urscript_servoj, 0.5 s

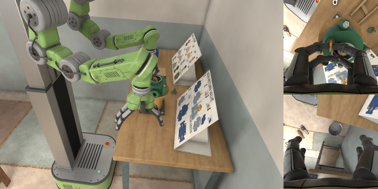R joints 24 -21 91 48 110 159 70, 446 -361 307, 0 -1 -100, 96 28 0, 126, tips 18 -82 142, 18 82 142, -18 82 142, -18 -82 142. L joints -17 -23 71 65 128 141 6, 454 72 227, 4 -5 -100, 74 68 0, 1, tips 18 8 130, 18 -9 130, -18 -5 129, -18 5 129. Torso joints 829. Base. Camera 483 -854 836, -5 78 -62, 99 11 5
servoj([0.4138, -0.3740, 1.5844, 0.8310, 1.9167, 2.7733, 1.2291]) # right
rq_move(0) # right
set_thumb([0.018, -0.082, 0.142]) # right
set_index([0.018, 0.082, 0.142]) # right
set_middle([-0.018, 0.082, 0.142]) # right
set_ring([-0.018, -0.082, 0.142]) # right
servoj([-0.2982, -0.4086, 1.2404, 1.1341, 2.2326, 2.4548, 0.1060]) # left
rq_move(253) # left
set_thumb([0.018, 0.008, 0.130]) # left
set_index([0.018, -0.009, 0.130]) # left
set_middle([-0.018, -0.005, 0.129]) # left
set_ring([-0.018, 0.005, 0.129]) # left
set_torso([0.829])
set_base([0.000, 0.000, 0.0000])

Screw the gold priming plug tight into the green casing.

set_thumb([0.018, -0.083, 0.141]) # right
servoj([-0.2948, -0.5043, 1.4451, 0.9480, 2.2998, 2.4142, -0.8956]) # left
rq_move(255) # left
set_thumb([0.019, -0.009, 0.118]) # left
set_index([0.018, 0.017, 0.110]) # left
set_middle([-0.018, 0.017, 0.111]) # left
set_ring([-0.018, -0.018, 0.110]) # left
set_base([0.000, 0.000, 0.0002])
